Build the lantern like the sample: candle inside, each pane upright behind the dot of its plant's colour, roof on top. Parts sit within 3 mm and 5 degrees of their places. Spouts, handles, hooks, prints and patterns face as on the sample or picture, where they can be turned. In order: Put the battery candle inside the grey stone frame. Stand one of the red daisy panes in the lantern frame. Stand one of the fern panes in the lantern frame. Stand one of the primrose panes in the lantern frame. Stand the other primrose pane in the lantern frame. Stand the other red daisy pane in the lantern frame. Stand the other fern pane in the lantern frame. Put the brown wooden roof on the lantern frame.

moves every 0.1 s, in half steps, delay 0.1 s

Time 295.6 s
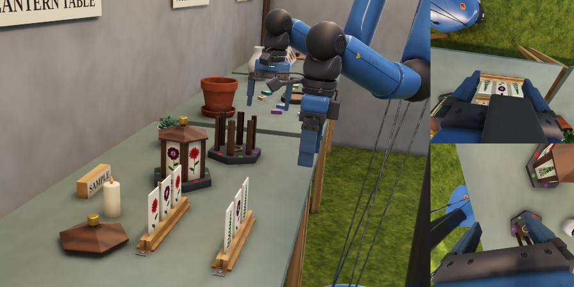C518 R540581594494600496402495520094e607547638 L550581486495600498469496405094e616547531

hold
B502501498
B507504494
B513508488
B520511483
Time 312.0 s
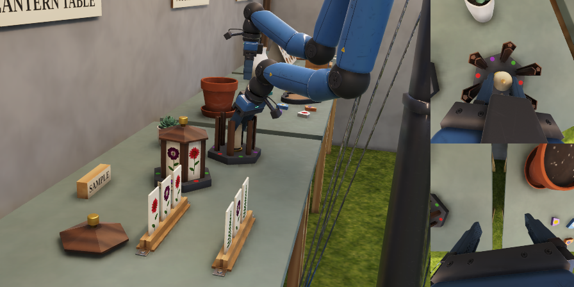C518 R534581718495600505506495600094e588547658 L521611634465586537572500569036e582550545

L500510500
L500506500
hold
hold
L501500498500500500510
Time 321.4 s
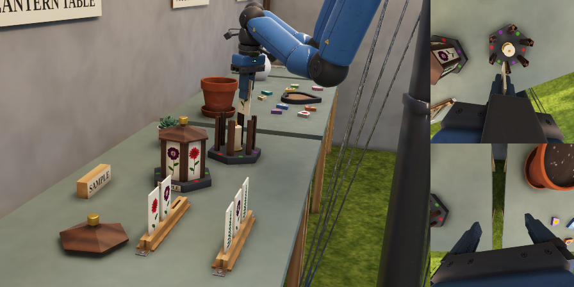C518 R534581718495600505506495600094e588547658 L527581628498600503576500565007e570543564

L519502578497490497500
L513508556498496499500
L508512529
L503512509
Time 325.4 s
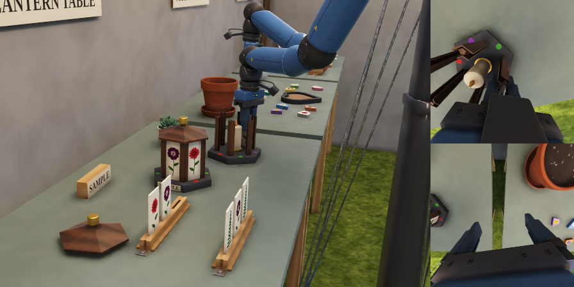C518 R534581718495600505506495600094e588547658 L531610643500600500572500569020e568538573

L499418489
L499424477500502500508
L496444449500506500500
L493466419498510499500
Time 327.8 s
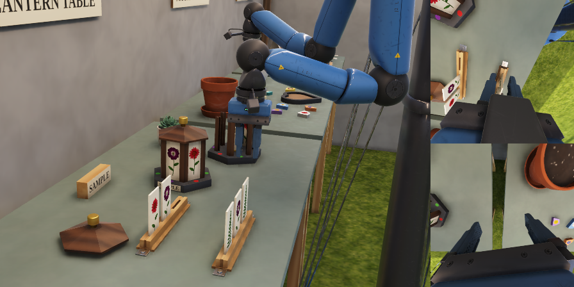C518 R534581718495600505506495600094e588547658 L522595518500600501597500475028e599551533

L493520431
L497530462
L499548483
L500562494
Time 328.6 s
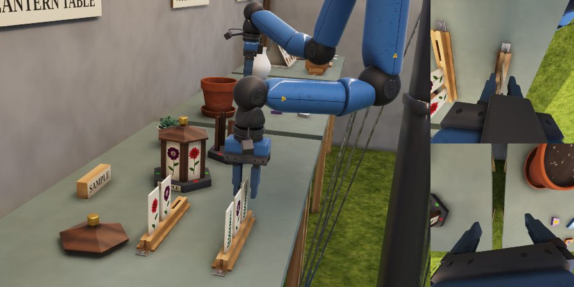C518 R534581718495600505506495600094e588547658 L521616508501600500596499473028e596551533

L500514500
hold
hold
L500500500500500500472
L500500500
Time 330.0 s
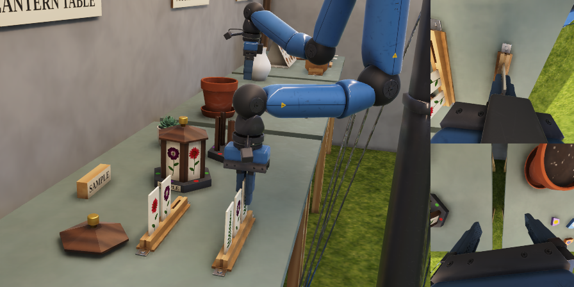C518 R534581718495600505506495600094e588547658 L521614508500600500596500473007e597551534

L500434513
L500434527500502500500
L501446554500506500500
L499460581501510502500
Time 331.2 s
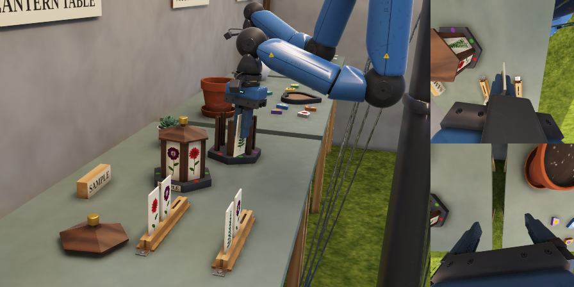C518 R534581718495600505506495600094e588547658 L520589558494600502580506440007e594551530

L499482610504528501500
L499480610502528501500
L499480610500528500500
L498482612502528501500
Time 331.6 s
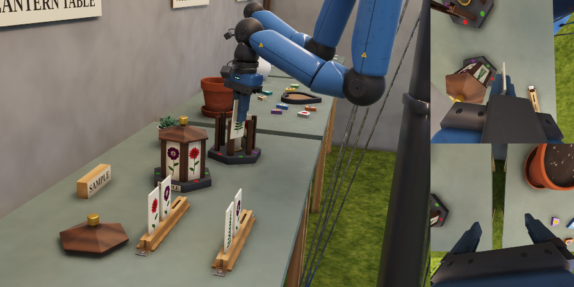C518 R534581718495600505506495600094e588547658 L519585581494600503566507425007e583551537

L498484612502528499500
L499486610501528498500
L499488610500528500500
L499490610502528501500
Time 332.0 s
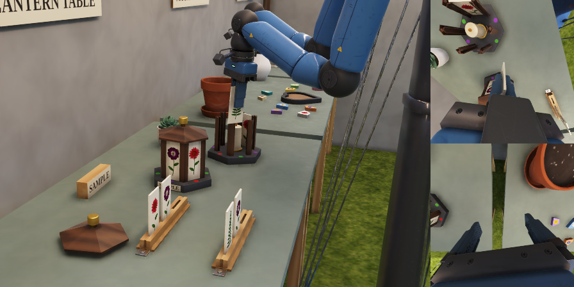C518 R534581718495600505506495600094e588547658 L518582606496600504548506413007e573547550

L501494611500526500500
L501496609497526497500
L500498606493524496500
L501500602493518496500
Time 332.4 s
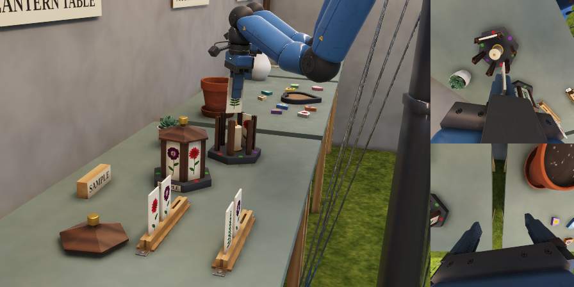C518 R534581718495600505506495600094e588547658 L518581630498600503530503405007e564539568

L499504587497510497500
L500508565
L500512535
R501498498 L499512510
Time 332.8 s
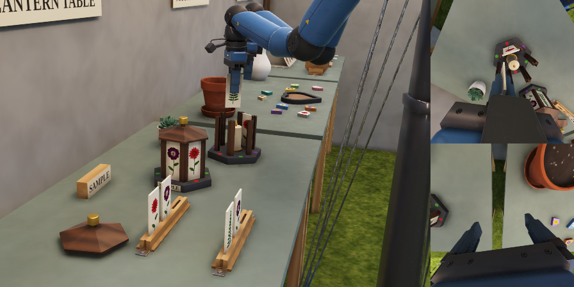C518 R534581718495600505506495600094e588547658 L518582647500600500524500403007e560531580

L500508500
hold
hold
hold
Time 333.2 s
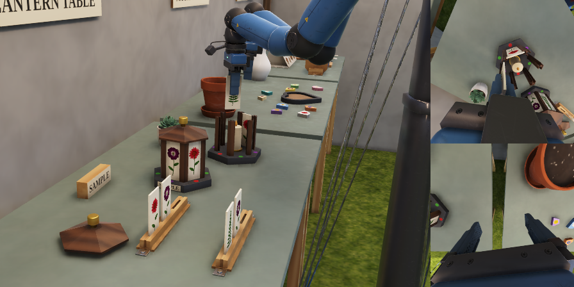C518 R534581718495600505506495600094e588547658 L518584647500600500524500403007e560531579

hold
L498506499
L499512498
L499520498501500498500
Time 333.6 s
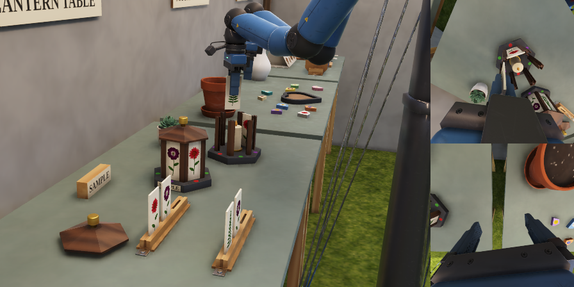C518 R534581718495600505506495600094e588547658 L518585647500600500524500403007e560531579

L501528498
L500540500
L500552500
L500560500
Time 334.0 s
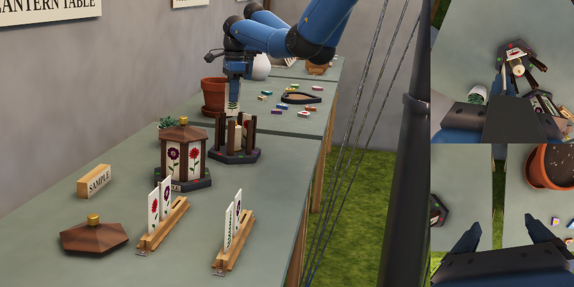C518 R534581718495600505506495600094e588547658 L518594647501600500524500403007e560531579

L500564500
L500564500
L500560500
L500548500
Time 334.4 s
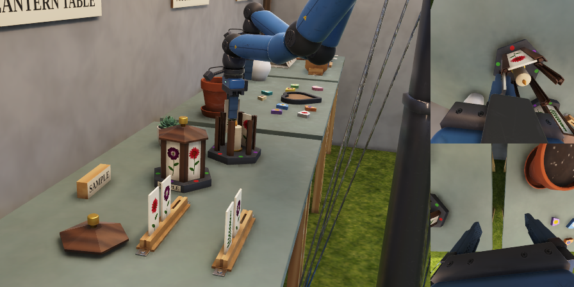C518 R534581718495600505506495600094e588547658 L518608647501600500524500403007e558529582

L500534500
L500520500
L500514500
hold
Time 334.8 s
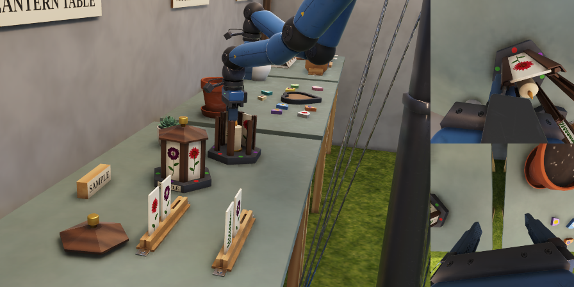C518 R534581718495600505506495600094e588547658 L518614647501600500524500403007e557527584

hold
L500500500500500500513
hold
hold
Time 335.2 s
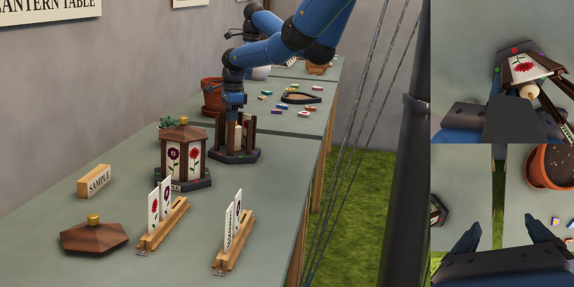C518 R534581718495600505506495600094e588547658 L518614647501600500524500403007e557526584

hold
hold
hold
hold
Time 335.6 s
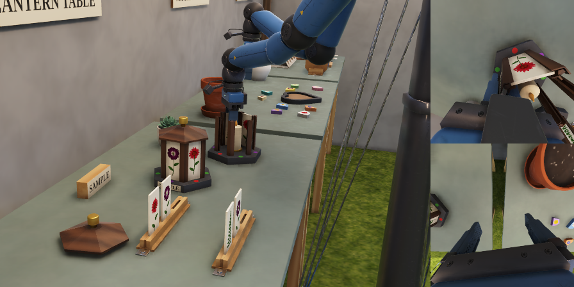C518 R534581718495600505506495600094e588547658 L518614647501600500524500403020e557526584

hold
hold
L500486500
L500470500
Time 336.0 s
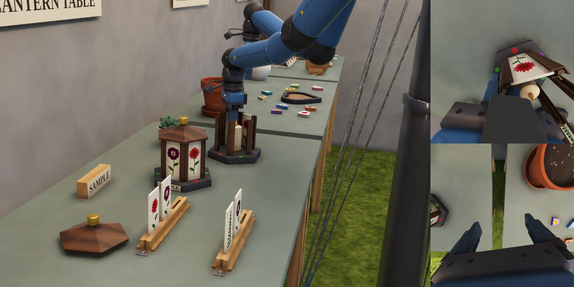C518 R534581718495600505506495600094e588547658 L518612647501600500524500403020e557527584

L501448498
L501430496
L500420492
L501422482500500500508
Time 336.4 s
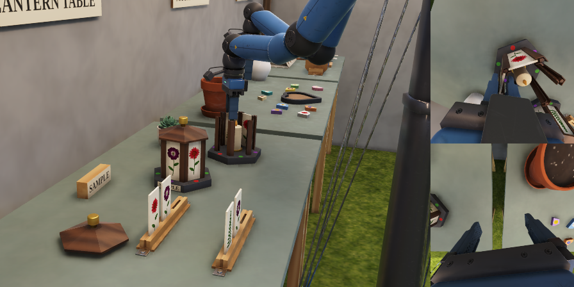C518 R534581718495600505506495600094e588547658 L518597646500600501524501403020e560531579

L498440456498498499500
L496462428498494499500
L494482407498486499500
L495496396500480500500
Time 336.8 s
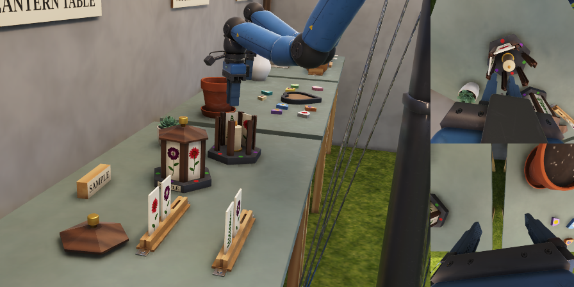C518 R534581718495600505506495600094e588547658 L517589633500600500529500404028e564539568

L495502390500478500500
L495504390498476499500
L494504392498476499500
L494506394498474499500
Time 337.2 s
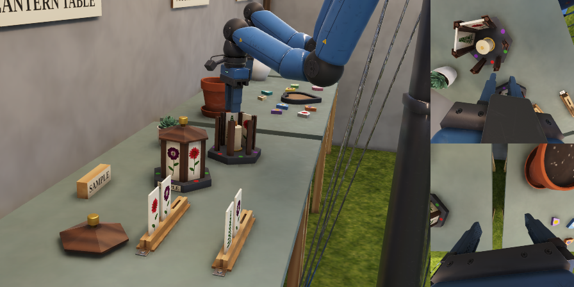C518 R534581718495600505506495600094e588547658 L516590609500600501545501411028e570546552

L496506394498474499500
L494508392498476499500
L494508392498476499500
L492510393500476500500
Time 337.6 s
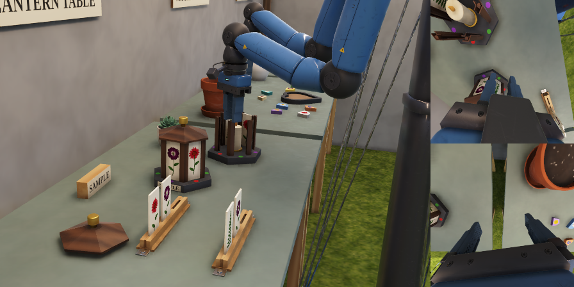C518 R534581718495600505506495600094e588547658 L515591583501600501563500423028e578550540

L482510397500474500500
L474508398498474501500
L464508402498476501500
L455508405498476499500
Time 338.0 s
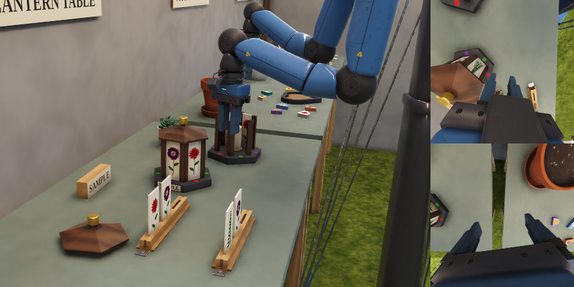C518 R534581718495600505506495600094e588547658 L510593561500600501577500436028e583551534

L448506408498476499500
L444506408498476501500
L439506409498474501500
L439504411500474500500
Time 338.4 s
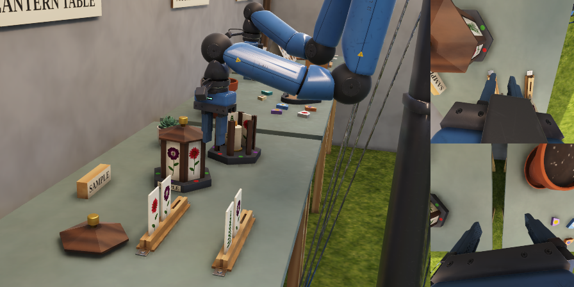C518 R534581718495600505506495600094e588547658 L499594543500600500587500450028e577550533

L439504411500476500500
L439504411498476501500
L437504410498478501500
L440504413499480502500
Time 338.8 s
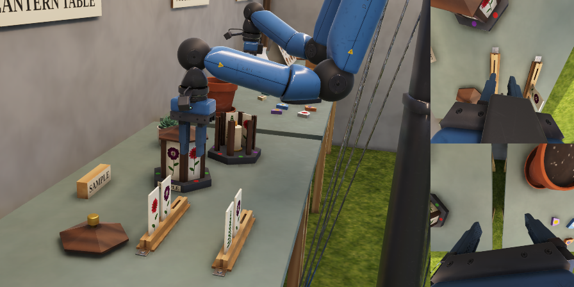C518 R534581718495600505506495600094e588547658 L485596521500600501595500468028e565548529

L445506419500486500500
L453510432498494499500
L467518455
L484528477
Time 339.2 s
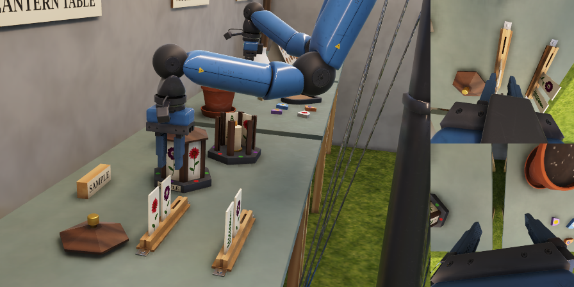C518 R534581718495600505506495600094e588547658 L477599508501600500596499473028e555544524

L494544492
L500560500
L501568502
L500564500
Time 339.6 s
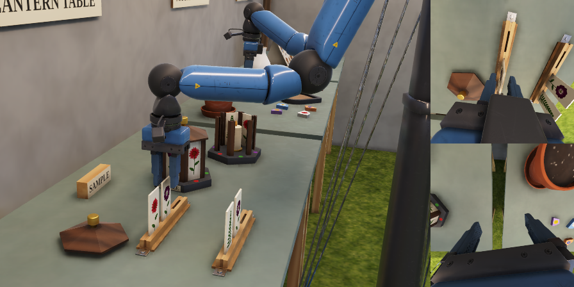C518 R534581718495600505506495600094e588547658 L476611507501600500596499472028e554543524

L500548500
L500530500
L500512500
hold
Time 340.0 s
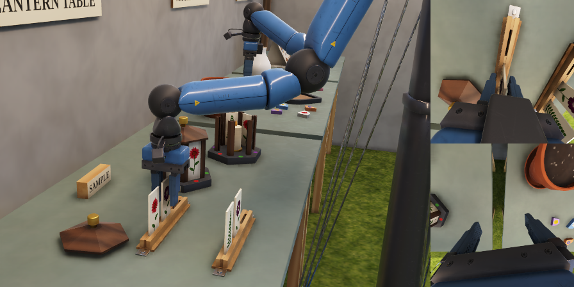C518 R534581718495600505506495600094e588547658 L476618507501600500596499472028e552543524

L500498500
hold
L500500500500500500472
hold
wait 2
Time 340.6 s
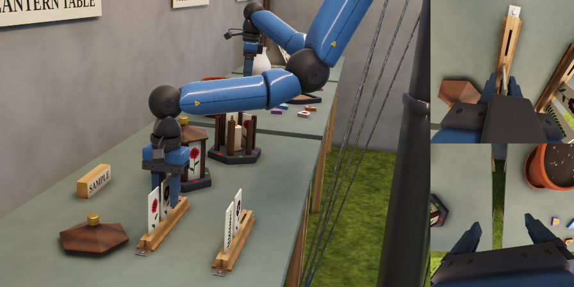C518 R534581718495600505506495600094e588547658 L476618507500600500596500472028e553543524

hold
hold
L500496500
L500486500
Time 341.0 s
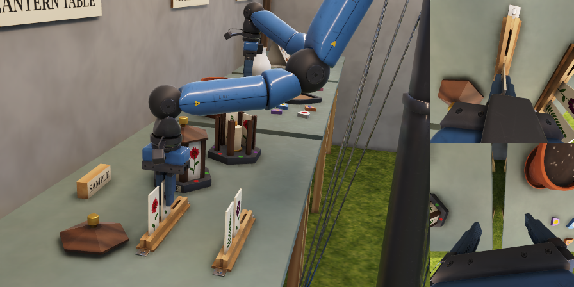C518 R534581718495600505506495600094e588547658 L476618507500600500596500472007e553543524

L500474500
L500456500
L502440501
L508436509
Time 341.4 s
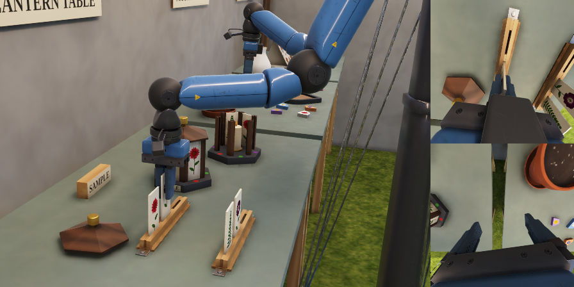C518 R534581718495600505506495600094e588547658 L476611507500600500596500472007e554543524

L515438521
L529448542500500500500
L545464565499500502500
L555476581501500502500
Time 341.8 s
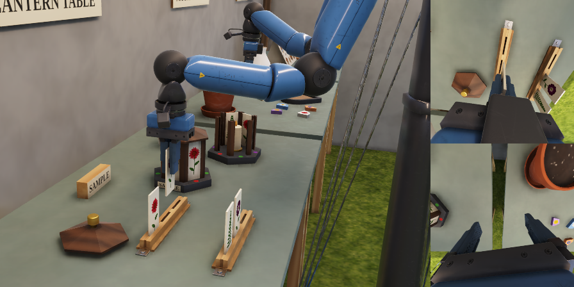C518 R534581718495600505506495600094e588547658 L482598516499600499596501472007e562546528

L560482587501500502500
L561486589501500504500
L559488588503500505500
L559488588503500505500
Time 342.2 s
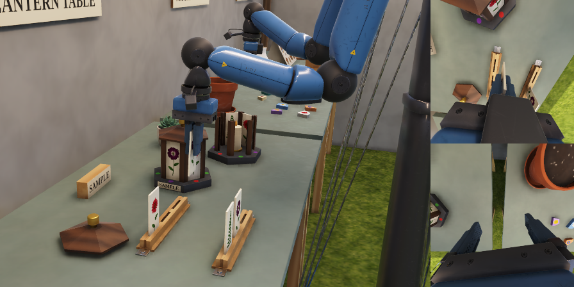C518 R534581718495600505506495600094e588547658 L493594534496600499596504472007e576550532

L559488588503500503500
L557488590504500501500
L554486591504500501500
L553484595
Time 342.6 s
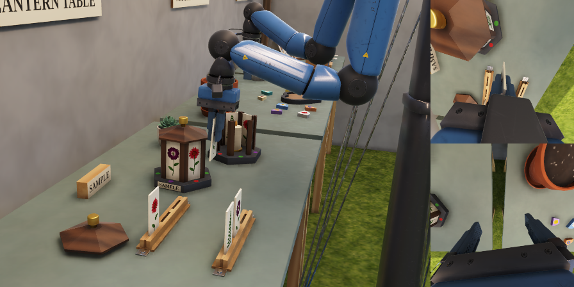C518 R534581718495600505506495600094e587547658 L506591553493600501596507473007e586551533

L548482598504502499500
L544482598505502497500
L541482600
L537480601503500497500
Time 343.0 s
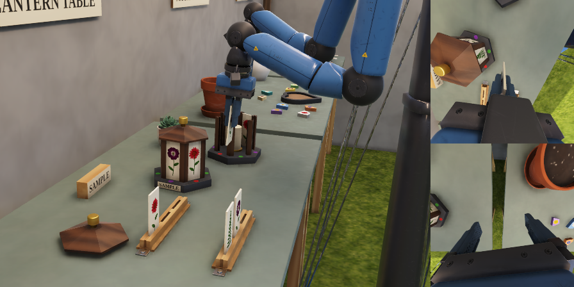C518 R534581718495600505506495600094e588547658 L516587574494600503596507472007e585551534

L535478602
L532480603
L532484603502500499500
L534486604501500496500
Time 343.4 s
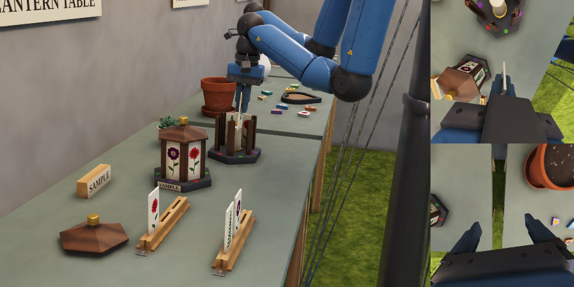C518 R534581718495600505506495600094e588547658 L523583597495600504596506472007e580550542

L534490604498500493500
L533494601496500493500
L532496597495500494500
L526502581497500497500
